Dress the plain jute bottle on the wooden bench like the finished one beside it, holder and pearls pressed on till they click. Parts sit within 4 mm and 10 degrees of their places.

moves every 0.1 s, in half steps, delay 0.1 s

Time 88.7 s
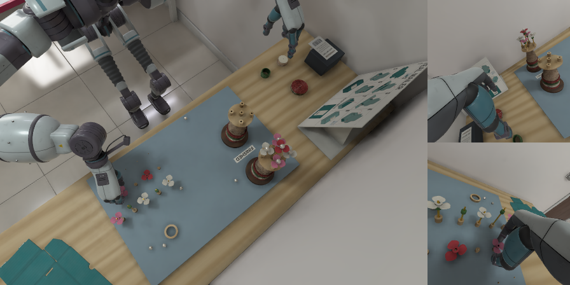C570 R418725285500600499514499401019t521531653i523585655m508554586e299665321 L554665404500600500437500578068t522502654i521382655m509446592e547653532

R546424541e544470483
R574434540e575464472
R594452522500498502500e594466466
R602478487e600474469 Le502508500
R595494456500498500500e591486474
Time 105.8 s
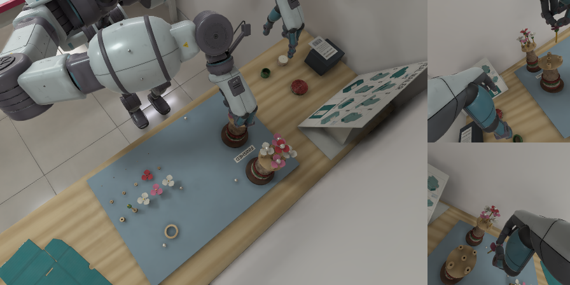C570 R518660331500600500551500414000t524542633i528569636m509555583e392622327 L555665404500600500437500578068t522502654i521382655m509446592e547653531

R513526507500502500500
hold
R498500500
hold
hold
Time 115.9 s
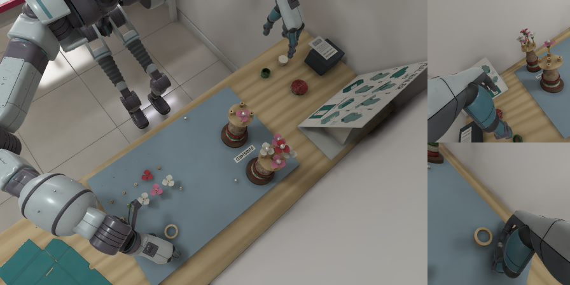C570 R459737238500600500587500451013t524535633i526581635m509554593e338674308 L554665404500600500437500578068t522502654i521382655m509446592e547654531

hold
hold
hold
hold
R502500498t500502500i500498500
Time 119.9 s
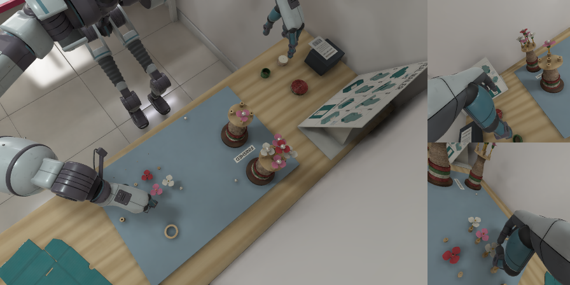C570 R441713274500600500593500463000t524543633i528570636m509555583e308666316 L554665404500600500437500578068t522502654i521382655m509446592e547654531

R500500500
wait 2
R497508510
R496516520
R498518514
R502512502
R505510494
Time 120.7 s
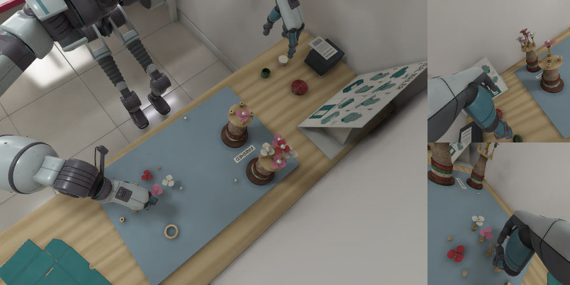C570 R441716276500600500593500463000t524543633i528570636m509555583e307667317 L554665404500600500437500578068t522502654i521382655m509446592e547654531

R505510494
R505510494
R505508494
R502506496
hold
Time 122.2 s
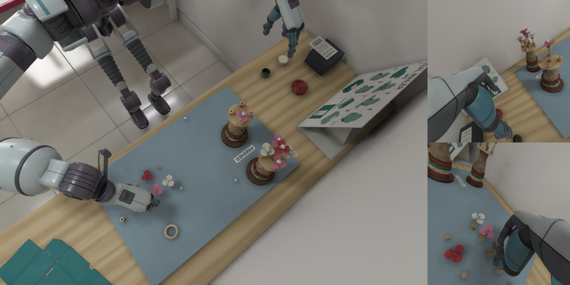C570 R442720275501600500593499463000t524543632i528569635m509555583e308669316 L554665405500600500437500578068t522502654i521382655m509446592e547654531

R498504500
R498492500t502502500i500497500
R500474498
R500454498e502480500
R504432502498502500500e504470500
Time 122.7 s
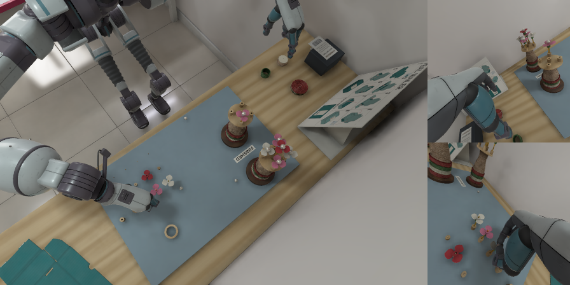C570 R441718275500600500593500463000t525542633i527569636m509555583e308668316 L554665404500600500437500578068t522502654i521382655m509446592e547654531

R505418507498506500500
R511404511500510500500
R513394513500512502500
R515386514500514502500e525454497
R516386516500514500500e524448499
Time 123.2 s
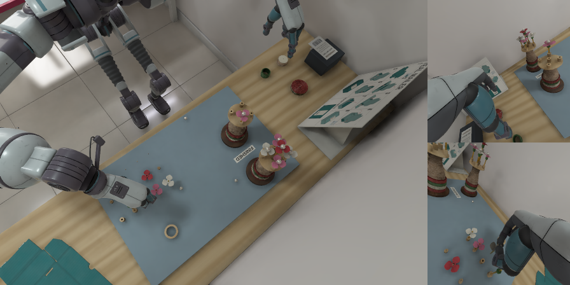C570 R443697277500600500591500458000t525542633i527569636m509555583e310661316 L554665404500600500437500578068t522502654i521382655m509446592e547653532

R518386518500516500500e528446499
R522390522500514502500e536448498
R533396534500514502500
R543408547500512500500
R558428563500510500500
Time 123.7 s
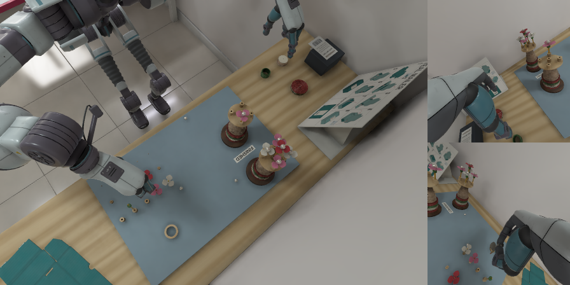C570 R449668282500600500585500447000t525542633i527569636m509555583e319648315 L554665404500600500437500578068t522502654i521382655m509446592e547654531

R566448574e561452499
R574470580498502502500
R575484585498502500500
R577494587500502500500e568470499
R577498585500502500500e570470502
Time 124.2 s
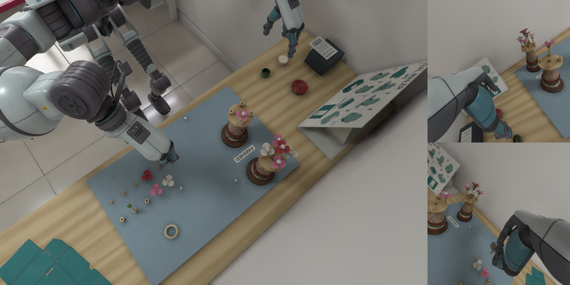C570 R466656301500600500582500443000t525542633i527569636m509555583e334637315 L555665404500600500437500578068t522502654i521382655m509446592e547654531

R578498583500502500500e578468504
R579498583500504498500t499502499e582470507
R581500583500508498500e587468511
R584504580500512500500e595468516
R586504578500518500500
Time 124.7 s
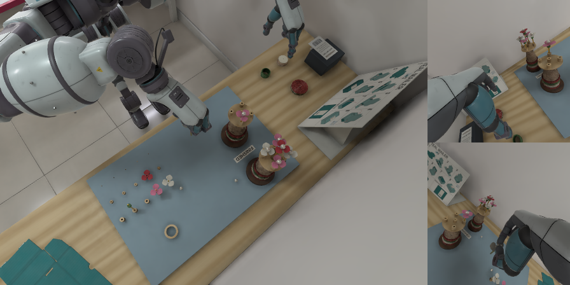C570 R486656322500600500580500439000t525542633i527569636m509555583e354629316 L554665404500600500437500578068t522502654i521382655m509446592e547653531

R588506576500522500500e616488521
R591508574498526498500e622494525
R591512570498528498500e623484537
R591508568498528500500e615472549
R592506560500526500500e617474557
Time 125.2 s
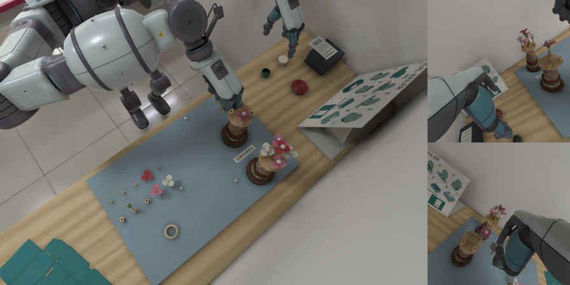C570 R509657341500600500566500425000t524542633i527569636m509555583e383624322 L555665404500600500437500578068t522502654i521382655m509446592e547654531

R596504525500526500500e607486554
R592504484498524498500e593496548
R566518465498518498500
R535532470
R510526481
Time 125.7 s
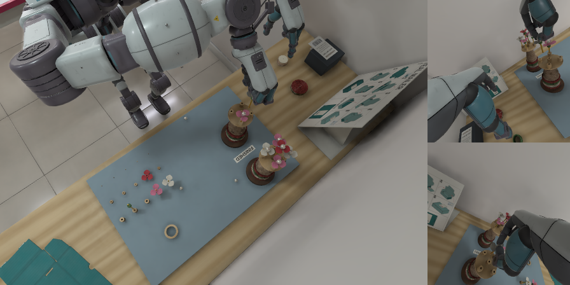C570 R531659345500600500549501413000t524542633i527569636m509555583e408622335 L555665404500600500437500578068t522502654i521382655m509446592e547654531

hold
hold
hold
R502500500500502500500
hold
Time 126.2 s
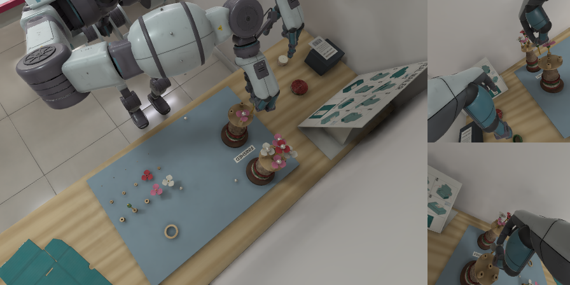C570 R532663343500600500548500412000t524542633i527569636m509555583e409624334 L554665404500600500437500578068t522502654i521382655m509446592e547654531

hold
hold
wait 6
R500500502
R502504504
R503506508
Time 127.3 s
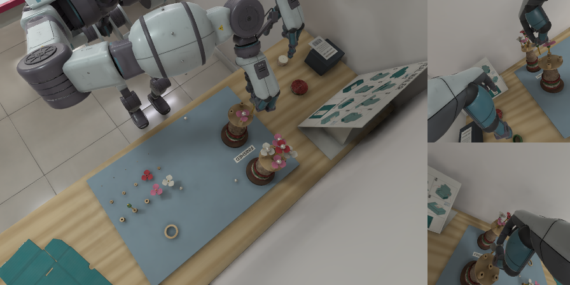C570 R532663343500600500547500412000t524542633i527569636m509555583e409624334 L554665404500600500437500578068t522502654i521382655m509446592e547654531

R503506508
R503506508
R503506508
R503506508
R503506508
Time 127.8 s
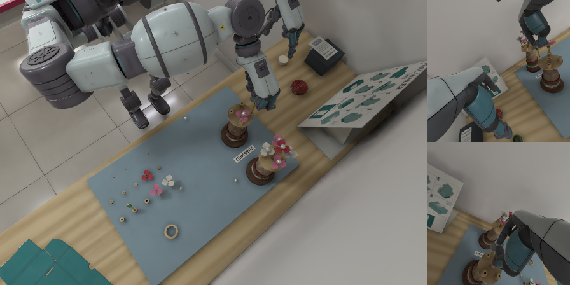C570 R533664345500600500547500412000t524542633i527569636m509555583e410624334 L554665404500600500437500578068t522502654i521382655m509446592e547654531

R501508506
R500508502
R498510496
R499510494
R499512494
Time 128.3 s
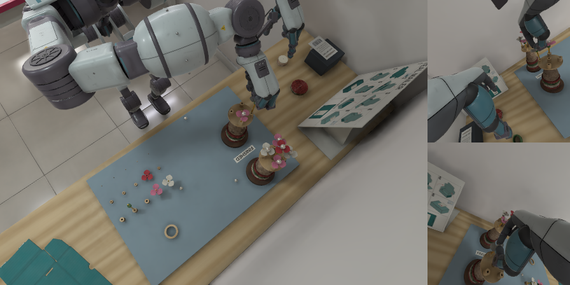C570 R533666346500600500547500412000t524542633i527569636m509555583e411625334 L555665404500600500437500578068t522502654i521382655m509446592e547654531

R498510496500504500500e502496502
R496512496500508500500i501497498
R496510496500510500500
R496512496500510500500
R498510496500510500500
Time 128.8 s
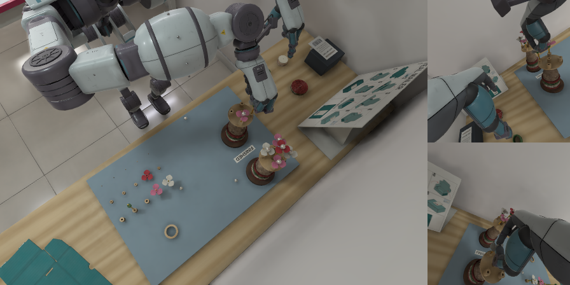C570 R533669345500600500543500410000t524542633i528569636m509555583e411625334 L554665404500600500437500578068t522502654i521382655m509446592e547654531

R498510496500510500500
R496510496500508500500
R496508498500506500500
hold
R500500500500500500500
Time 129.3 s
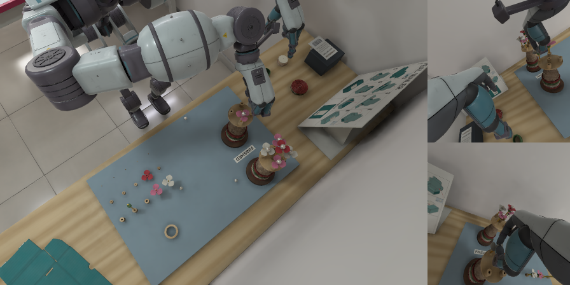C570 R532671344501600500536500407000t524542633i528569636m509555583e411626334 L555665404500600500437500578068t522502654i521382655m509446592e547654531

hold
hold
hold
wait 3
R502500498
hold
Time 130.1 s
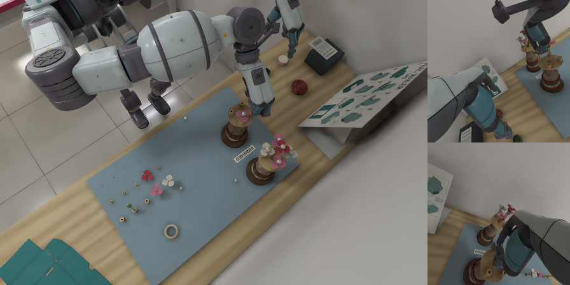C570 R532671344501600500536500407000t524542633i528569636m509555583e411626334 L554665404500600500437500578068t522502654i521382655m509446592e547654531

hold
hold
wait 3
R498500500
hold
hold
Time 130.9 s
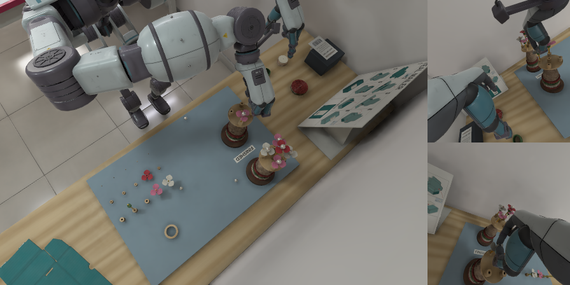C570 R532671344501600500536500407000t524542633i528569636m509555583e412626334 L555665404500600500437500578068t522502654i521382655m509446592e547654531

hold
Rt500502500
Rt500501500i500499500
Rt500499500i500501500
hold
Rt500498500i500501500
Ri500502500
Rt500497500i500503500
R500494500t500494500i499509500m500500503
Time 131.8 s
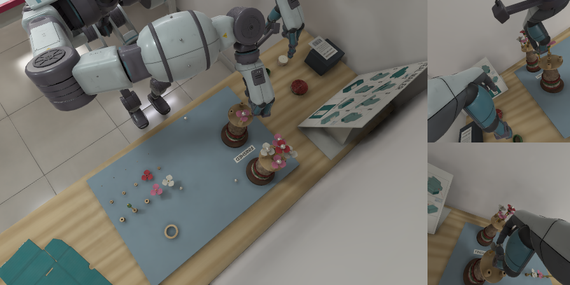C570 R532671344501600500536500407002t524541633i528571636m509555583e411626334 L554665404500600500437500578068t522502654i521382655m509446592e547654531

R500472500t500492500i498510500m500499506
R498450496t500495500m500500507
R489446469500498500500t500499500m500500506
R479462437500496502500e467488486
R468486406500496500500t500501500m500500502e453502471
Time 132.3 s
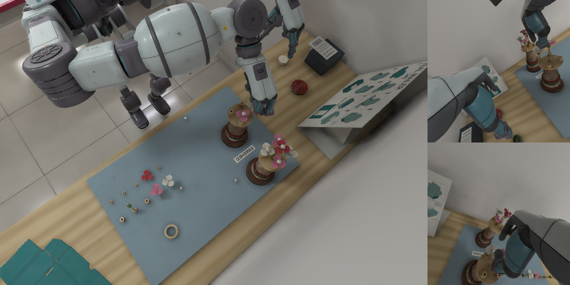C570 R531664342500600500537500407014t524533633i526581636m509554590e410624335 L555665404500600500437500578068t522502654i521382655m509446592e547654531

R465506394500494500500m500500501e446516462
R462520389500494500500e444528458
R464524391500492500500m500500501e444530460
R459534399500492500500e440534459
R458548407500488500500e438540459
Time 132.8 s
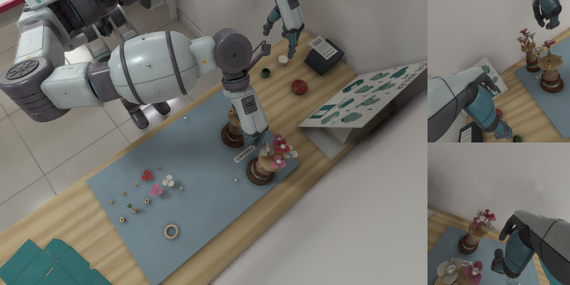C570 R522665316500600500542500409013t524534633i526582636m509554593e397628326 L554665404500600500437500578068t522502654i521382655m509446592e547654531

R460572423500484500500e438550459
R470590438500478498500e442556461
R487604456500470500500e454568465
R501610468500464500500e467572470
R514614481500460500500e480568478
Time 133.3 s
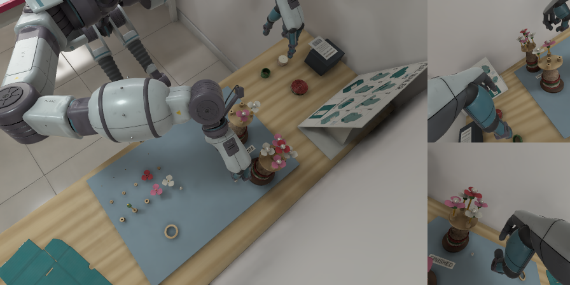C570 R514683298500600500556500417013t524534633i526582636m509554593e384640316 L554665404500600500437500578068t522502654i521382655m509446592e547654531

R519618488500462498500e488570483
R525616495500468498500e502572486
R528610501500474498500e507562493
R529616509502476500500e519566496
R531604509500476498500e516556500
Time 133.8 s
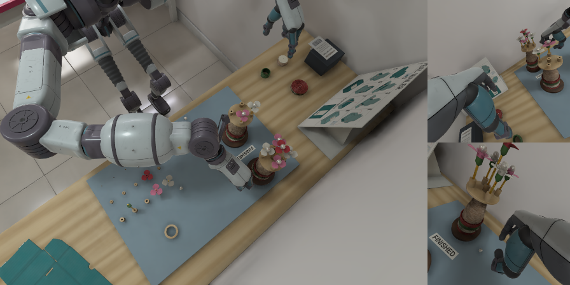C570 R519713295499600500578500438013t524534633i526582636m509554593e383658312 L554665404500600500437500578068t522502654i521382655m509446592e547654531

R521594508500484498500e514552500
R514566504500492498500e508534501
R504538504
R502512502
hold
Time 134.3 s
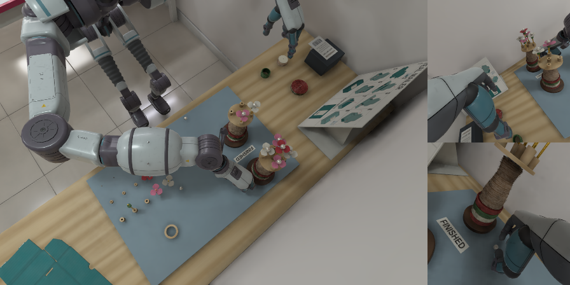C570 R524733296500600500585500448013t524534633i526582636m509554593e386668313 L555665404500600500437500578068t522502654i521382655m509446592e547653532

hold
hold
R500510500
R500518502
R500522502
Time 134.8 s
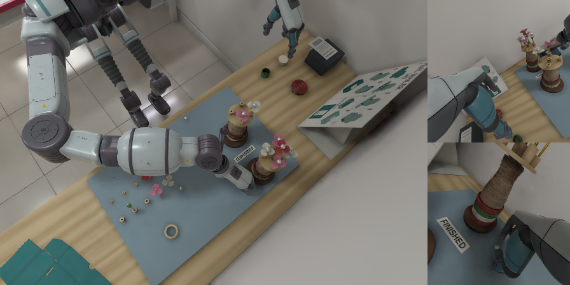C570 R524734296500600500585500448013t524534633i526582636m509554593e386669312 L554665404500600500437500578068t522502654i521382655m509446592e547653532

R500518500
hold
hold
hold
hold
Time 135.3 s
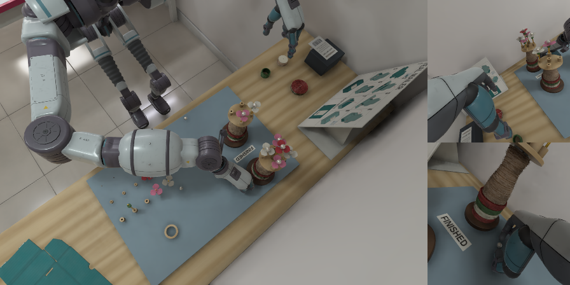C570 R524737297500600500585500448013t524534633i526582636m509554593e386671312 L554665404500600500437500578068t522502654i521382655m509446592e547653532

R500502500
R500504500
R500506500
R500500500
hold
hold
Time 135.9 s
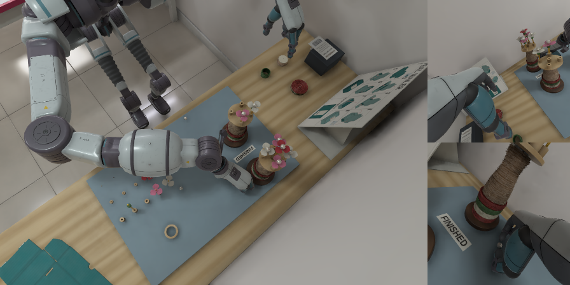C570 R524737297500600500585500448013t524534633i526581635m509554593e386671312 L554665404500600500437500578068t522502654i521382655m509446592e547653532

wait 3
R500498502t500503500i500497500
Rt500505500i500495500
R500498502i501495500
Ri501495500
Ri501495500
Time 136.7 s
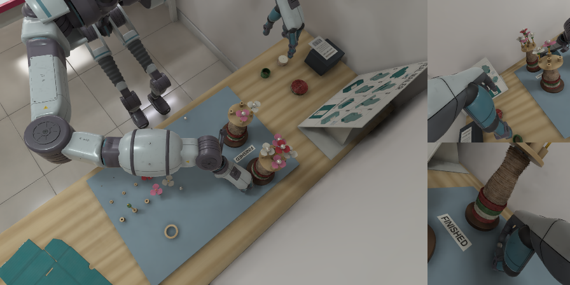C570 R524737297500600500585500448007t524538633i526577636m509554593e386671312 L554665404500600500437500578068t522502654i521382655m509446592e547653532

Rt500501500i500495500
Rt500503500i500495500
Rt500504500i500495500
Rt500504500i501495500
Rt500500499i500499499
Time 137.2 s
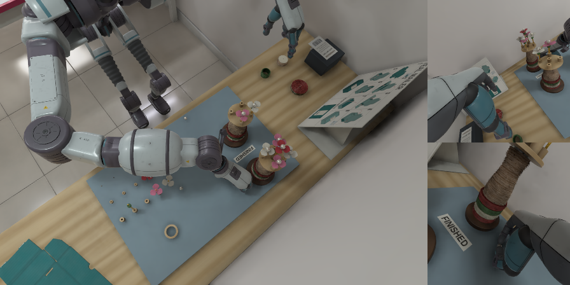C570 R524736297500600500585500448000t524542633i527570636m509554593e386671312 L554665404500600500437500578068t522502654i521382655m509446592e547653532

Rt501502499i501498498m500500498
Rm500499496
Rt500503499i500497499
R500498500t500503499i500497499m500500496
R500492500m500500496
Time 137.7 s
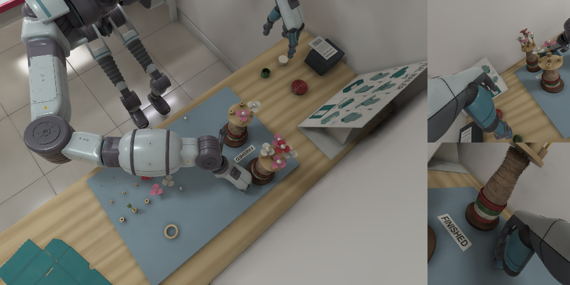C570 R524736297500600500585500448000t524542633i528569635m509553590e386671312 L554665404500600500437500578068t522502654i521382655m509446592e547653532

R498482500m500500496
R484468498m500500497
R466458496500504500500
R434458493500506500500m500501498e437476485
R407462490500508500500e411474482
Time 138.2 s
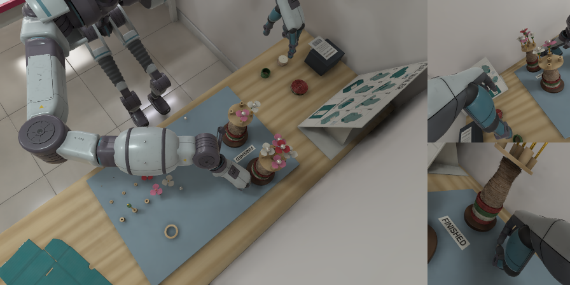C570 R521731297500600500585500447000t524542633i527569636m509554585e383668312 L555665404500600500437500578068t522502654i521382655m509446592e547653532

R391468488500508500500e397480483
R389466486502508500500e393478488
R389468488502508502500
R391466488502508502500
R391468488502508502500
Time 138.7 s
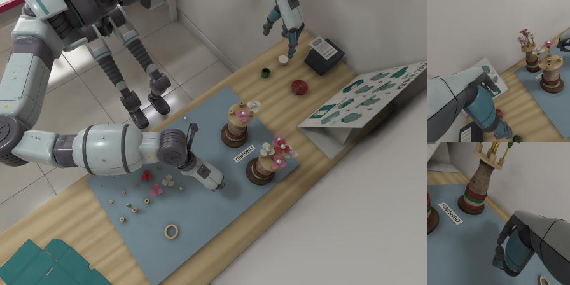C570 R495722294501600499581499441000t524542633i527569636m509555583e357663308 L554665404500600500437500578068t522502654i521382655m509446592e547653532

R391468486502508502500e397486507
R391466486502508502500e400484511
R397468489502508500500e402488515
R418486491502506500500
R446500494500504502500
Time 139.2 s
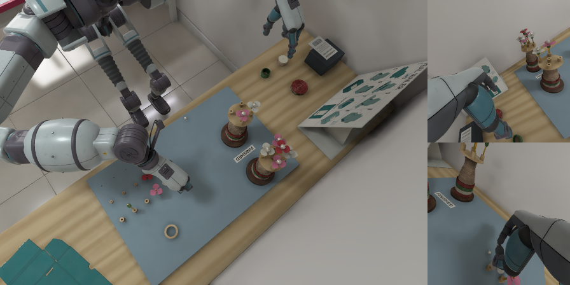C570 R468713291501600500576499436000t524542633i527569636m509555583e331660310 L554665404500600500437500578068t522502654i521382655m509446592e547653532

R474512497
hold
R500500500
hold
hold
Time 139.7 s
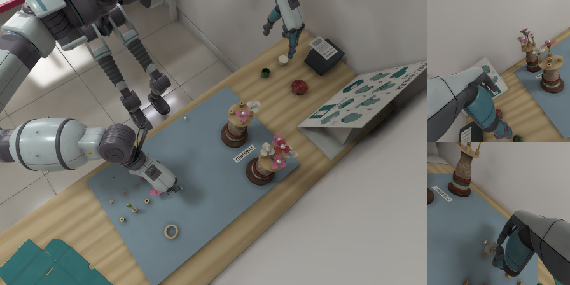C570 R461714290500600500575500434000t524542633i527569636m509555583e325661312 L555665404500600500437500578068t522502654i521382655m509446592e547653532

hold
R503508510
R506516519
R506518515
R504512500
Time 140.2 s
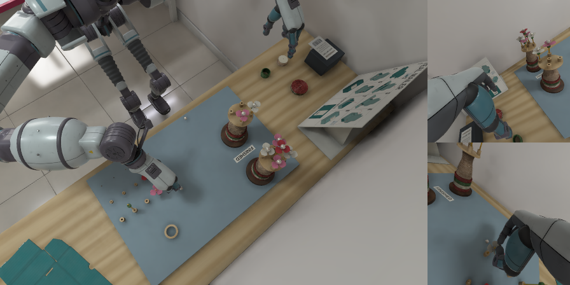C570 R461715292500600500575500434000t524542633i527569636m509555583e325661311 L554665404500600500437500578068t522502654i521382655m509446592e547653532

R503510492
R501510492
R501510492
R501510492
hold
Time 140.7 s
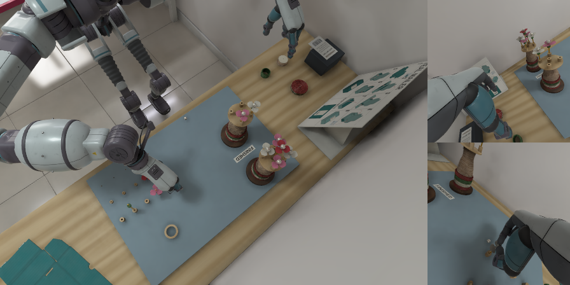C570 R462718291500600500575500434000t524542633i527569636m509555583e326663311 L554665404500600500437500578068t522502654i521382655m509446592e547653532

hold
hold
hold
R500494500
R500484500
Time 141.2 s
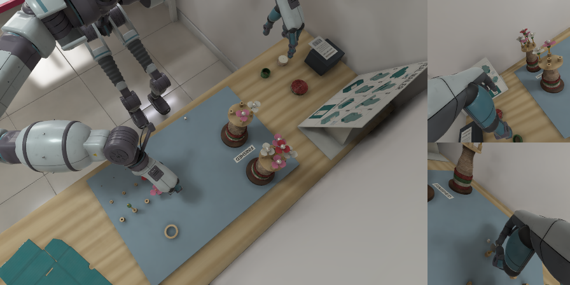C570 R462718291500600500575500434000t524542633i527569636m509555583e326663311 L554665404500600500437500578068t522502654i521382655m509446592e547653532

R500470500
R498466500e498482502
R496480498
R492500495
R494508495
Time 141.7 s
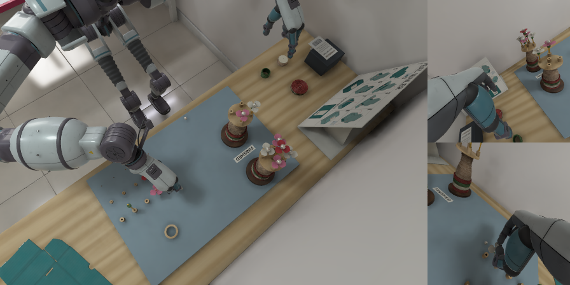C570 R461713291500600500575500434000t524542633i527569636m509555583e326661311 L554665404500600500437500578068t522502654i521382655m509446592e547653532

hold
hold
hold
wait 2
R512506515
R527514533
